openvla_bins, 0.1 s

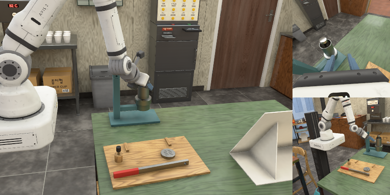R -2 -50 1196, 41 30 86, 83 28 -49, 41. Base. Camera 1465, 3 -91 -41

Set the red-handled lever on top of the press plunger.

129 143 115 126 136 131 95 128 128 128
